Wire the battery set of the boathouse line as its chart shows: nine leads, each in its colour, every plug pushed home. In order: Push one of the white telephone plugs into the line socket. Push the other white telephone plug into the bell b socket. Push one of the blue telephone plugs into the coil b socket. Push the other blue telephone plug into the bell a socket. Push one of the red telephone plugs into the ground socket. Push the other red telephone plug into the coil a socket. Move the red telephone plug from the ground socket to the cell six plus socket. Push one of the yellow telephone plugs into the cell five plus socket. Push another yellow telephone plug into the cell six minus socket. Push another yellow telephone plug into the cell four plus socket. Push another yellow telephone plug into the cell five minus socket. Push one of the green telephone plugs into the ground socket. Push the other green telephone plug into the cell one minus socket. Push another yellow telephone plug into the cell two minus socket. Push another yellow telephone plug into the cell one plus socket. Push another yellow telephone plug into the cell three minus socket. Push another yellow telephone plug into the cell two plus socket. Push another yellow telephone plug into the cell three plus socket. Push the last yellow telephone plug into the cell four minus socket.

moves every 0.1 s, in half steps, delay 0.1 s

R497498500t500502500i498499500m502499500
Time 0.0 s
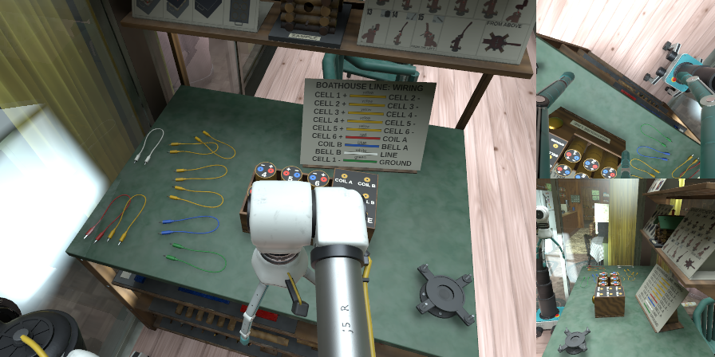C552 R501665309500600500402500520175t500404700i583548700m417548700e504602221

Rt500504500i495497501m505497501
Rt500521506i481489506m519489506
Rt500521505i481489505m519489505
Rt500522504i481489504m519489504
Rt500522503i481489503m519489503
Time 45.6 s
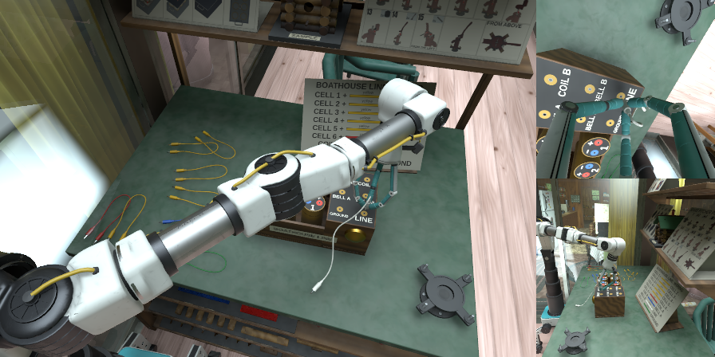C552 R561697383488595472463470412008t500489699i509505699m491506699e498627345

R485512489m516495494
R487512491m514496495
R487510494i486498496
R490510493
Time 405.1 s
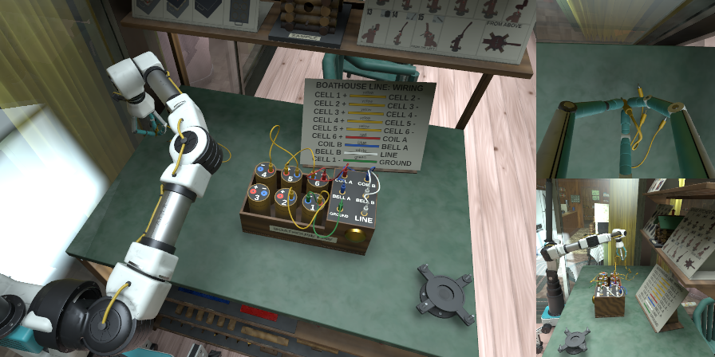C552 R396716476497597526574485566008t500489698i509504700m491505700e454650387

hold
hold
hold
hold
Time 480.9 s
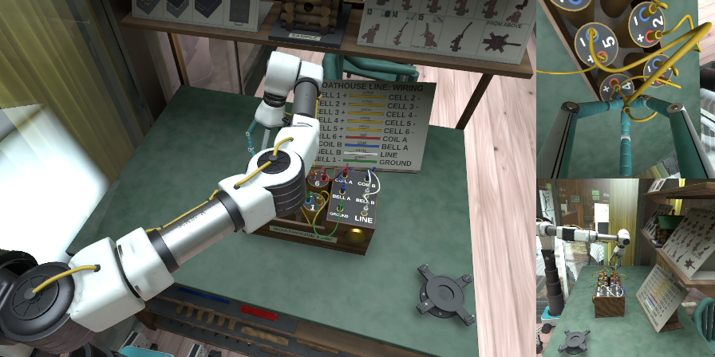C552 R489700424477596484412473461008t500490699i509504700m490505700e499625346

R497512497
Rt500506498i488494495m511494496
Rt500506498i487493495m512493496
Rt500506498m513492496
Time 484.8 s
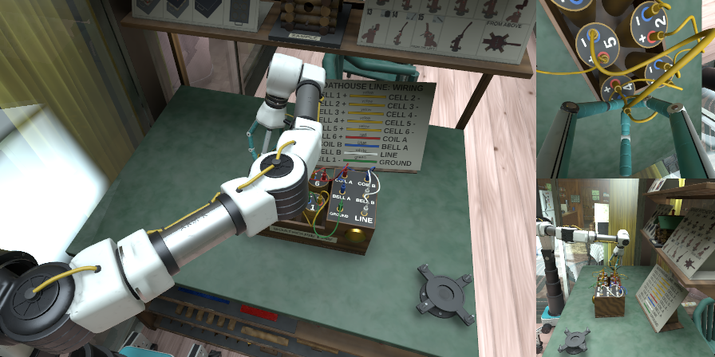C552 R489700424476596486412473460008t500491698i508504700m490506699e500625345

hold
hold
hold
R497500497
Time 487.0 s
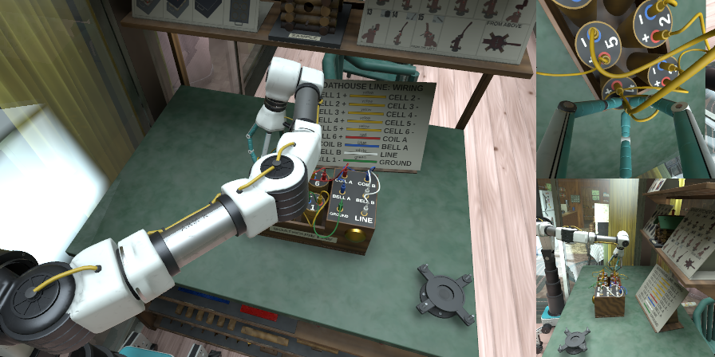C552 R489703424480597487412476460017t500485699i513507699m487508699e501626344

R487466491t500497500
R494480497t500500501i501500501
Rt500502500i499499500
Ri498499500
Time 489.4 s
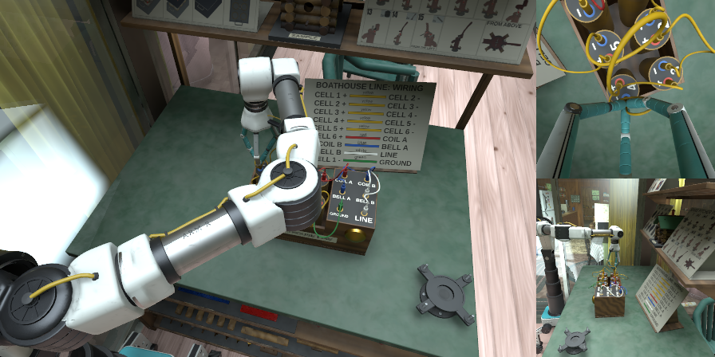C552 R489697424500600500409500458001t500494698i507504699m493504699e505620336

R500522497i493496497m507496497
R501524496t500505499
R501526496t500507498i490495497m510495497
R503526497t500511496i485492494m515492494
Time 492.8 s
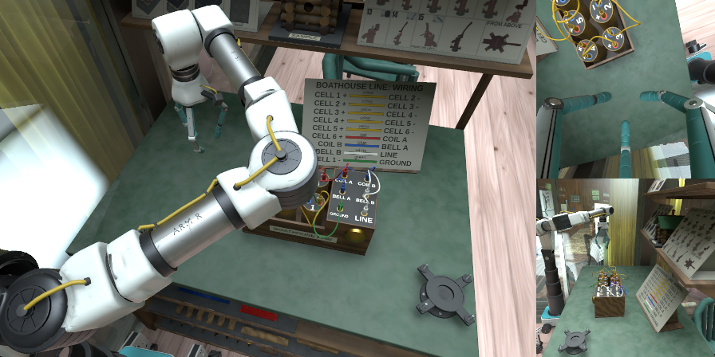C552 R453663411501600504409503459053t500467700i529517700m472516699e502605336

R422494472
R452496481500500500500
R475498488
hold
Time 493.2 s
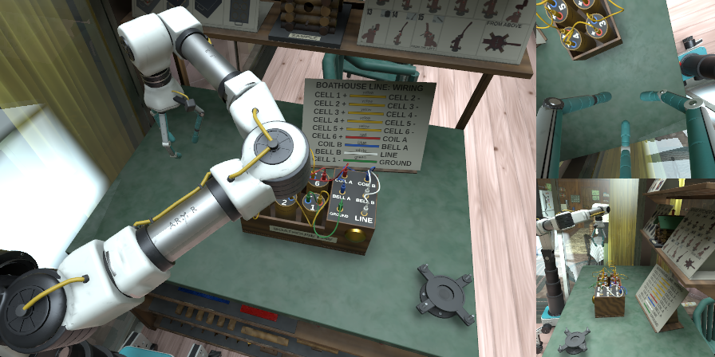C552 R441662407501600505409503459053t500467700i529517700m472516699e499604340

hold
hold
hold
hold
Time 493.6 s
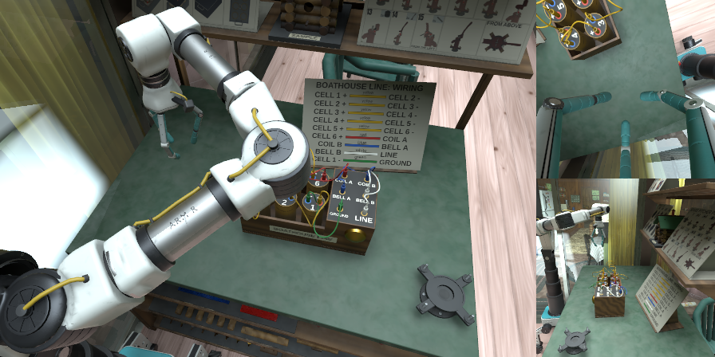C552 R440662407501600504409503459053t500467700i529517700m472516699e499604340

hold
hold
hold
hold
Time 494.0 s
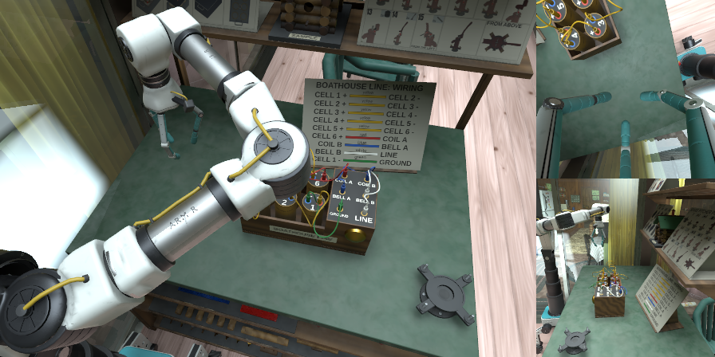C552 R440662407501600504409503459053t500467700i529517700m472516699e499604340

done
